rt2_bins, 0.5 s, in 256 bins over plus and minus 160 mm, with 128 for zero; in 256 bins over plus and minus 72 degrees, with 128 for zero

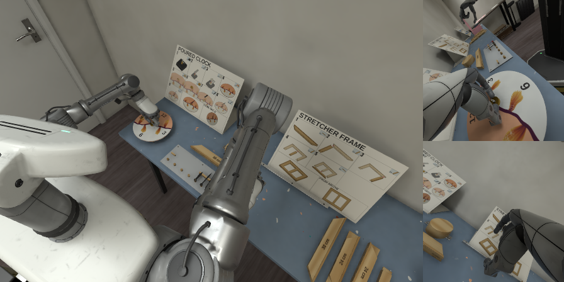R 457 -230 192, 52 -9 -85, 84 -11 53, 41, tips 12 11 130, 16 90 132, 6 47 80, -11 44 72. L 599 355 48, 1 0 -100, 12 99 0, 8, tips 17 -34 122, 18 -67 122, 7 -49 67, -11 -47 61. Base. Camera 65 -275 1004, 50 27 -82, 47 -88 -1

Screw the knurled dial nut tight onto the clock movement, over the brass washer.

0 128 128 128 128 128 128 154 128 128 128 128 128 128 128 128 128 128 128 128 128 126 128 128 127 27 255 128 131 129 128 125 129 128 129 131 128 129 130 128 128 128
